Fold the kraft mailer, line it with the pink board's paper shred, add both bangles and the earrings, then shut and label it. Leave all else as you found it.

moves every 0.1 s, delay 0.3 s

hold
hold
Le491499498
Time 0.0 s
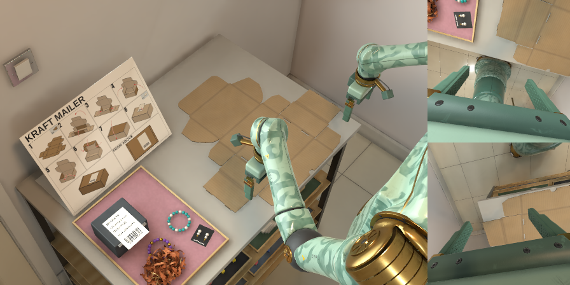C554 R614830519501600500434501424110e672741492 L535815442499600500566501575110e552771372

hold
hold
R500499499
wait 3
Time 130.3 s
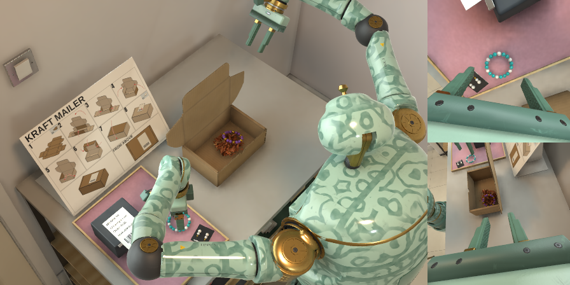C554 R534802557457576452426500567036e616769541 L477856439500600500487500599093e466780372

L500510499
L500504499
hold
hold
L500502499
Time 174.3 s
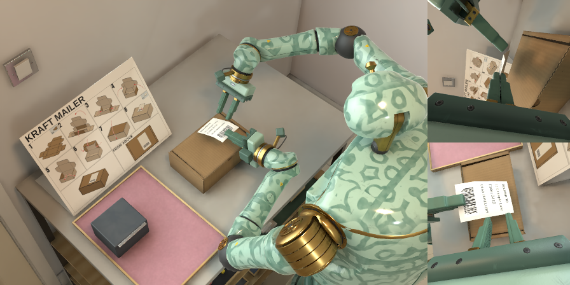C554 R510832515466587463426500568028e599771531 L511830495427517566513598488000e516829397

L500510497499501498500
R499501498 L501520496497502497500
R492507490500501500500 L501524496496502496500
R484514482500502500500 L500523496495502495500
R482517479500502500500 L499520498494502494500
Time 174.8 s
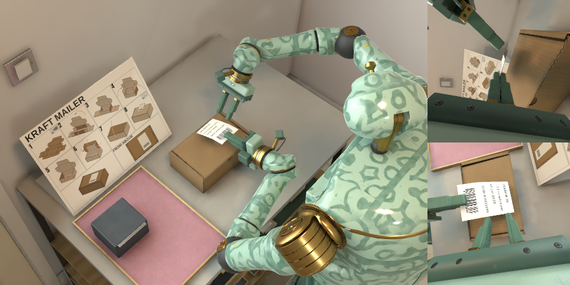C554 R510833514466587463426500568028e599771531 L511835495429520567515598486000e516829395

R483518481500502500500 L500516499494501493500
R487518486 L501509500496500495500e499499502
R492518490
R496515495
R499512498
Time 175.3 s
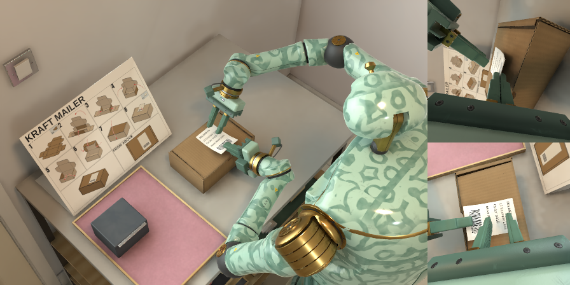C554 R501842505465587464428500570028e590777525 L511845494433534566524594477000e515830393

R500506499
hold
hold
L500497500500500500512
L500495500
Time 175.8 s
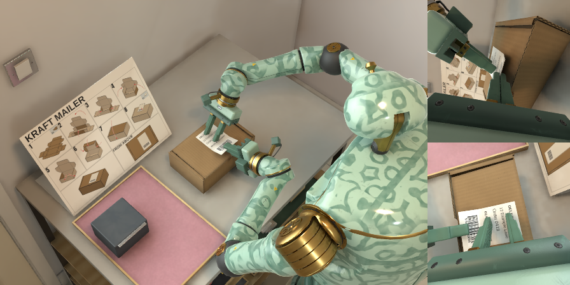C554 R500846504465586464428500570028e589779523 L511845494433535566525594476000e515829393

L500496500501500501500
L500499497
L498500489
L496499479
L491497471
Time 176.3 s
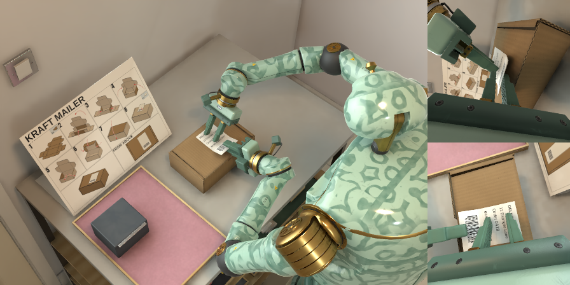C554 R500846504465586464428500570028e589779523 L511844493433534566524594476012e515829393

R501503499 L485494469500500500508
R503497497 L477491471e479492471
R506491494 L469487475500501500513e473485472
R513491487 L466485481500506500500e464476470
R519497482 L468486487500512501507e459466468
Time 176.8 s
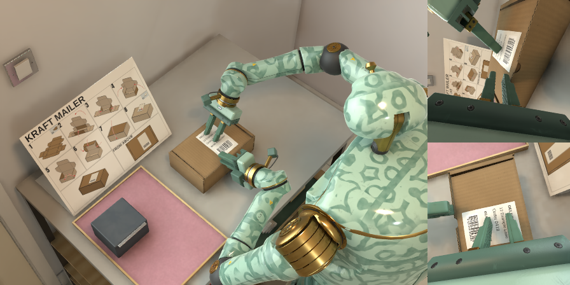C554 R500846503465587464428500570028e589779524 L505841479433534566525594476020e508829379

R514507486 L468487489500515501500e461459466
R506513494500500500500 L467487489500515500506e466455465
R502510498 L468487489500515500500
L471488490500515500500
R501504500 L481493493500509500500
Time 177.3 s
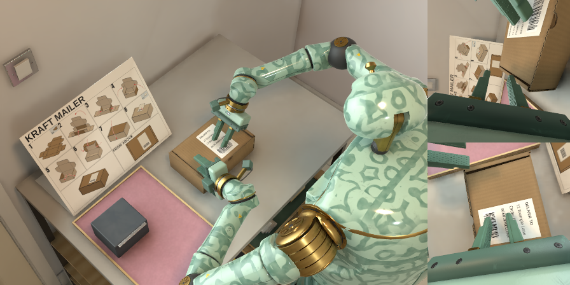C554 R506847497465587465429499570027e594778527 L486834471448534578519594471040e488810361

hold
L499499500500501500500
hold
hold
R501491500
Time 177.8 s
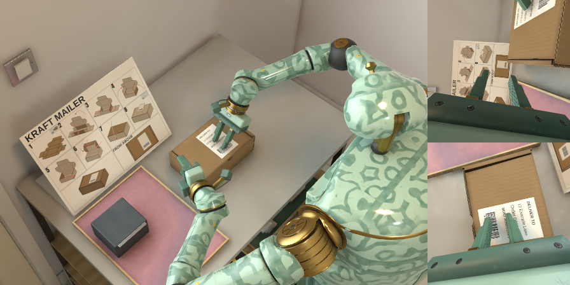C554 R507847497464586465428499570027e595778527 L478830468459534585514594469040e483799353

R503478502500500499508
R510470515
R520472527500500499507
R524473534
R524473535499500500507
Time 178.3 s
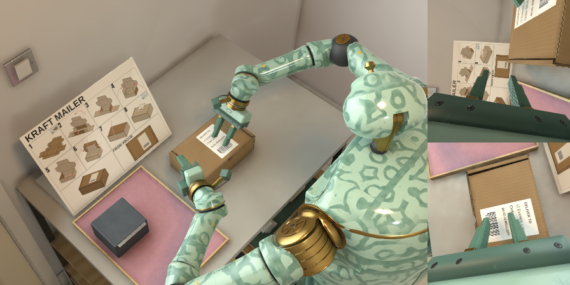C554 R508839500465587465429499570036e597774529 L478831468459534585514594469040e483799353

R524473535
R523475532 L501500500
R515484520
hold
hold
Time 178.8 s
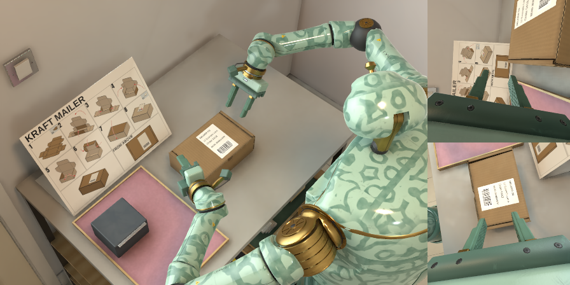C554 R521825518464587465429499570049e612766536 L478831468459534585514594469040e483799353

hold
hold
hold
hold
R500499500
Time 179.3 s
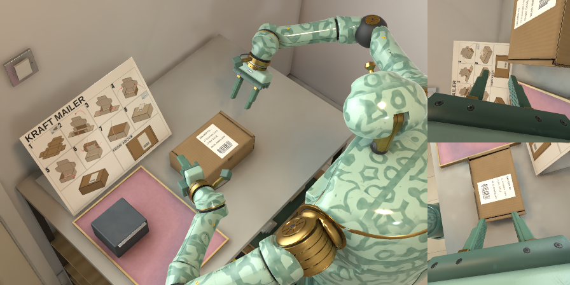C554 R523824520465587464429500570049e613765536 L478831468459534585514594469040e483799353

hold
hold
hold
hold
hold
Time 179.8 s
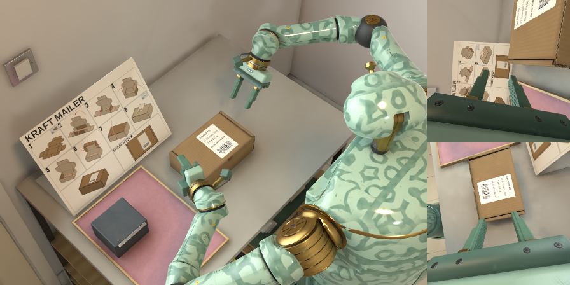C554 R523823520465587465429500570049e613765536 L478831468459534585514594469040e483799353

hold
hold
hold
hold
hold
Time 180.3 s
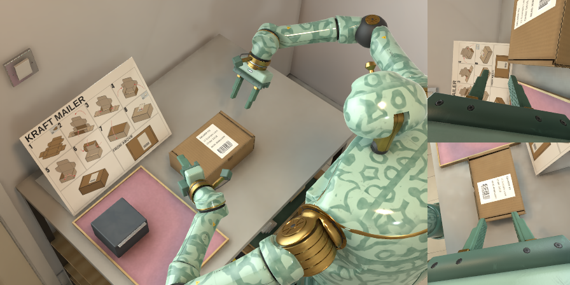C554 R523823520465587465429500570049e613765536 L478831468459534585514594469040e483799353

done
